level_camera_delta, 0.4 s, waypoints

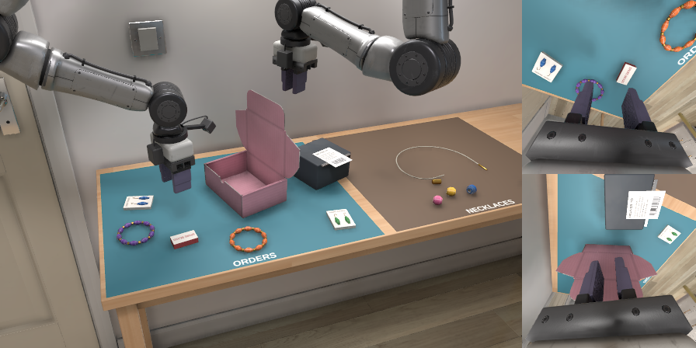R 77 395 1071, 0 100 0, 74 0 -68, 21. L -187 520 842, 0 100 0, 59 0 -81, 45. Base. Camera 650, 0 52 86, 100 1 0

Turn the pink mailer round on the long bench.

R501500500500500500500 L501500500 B498535425
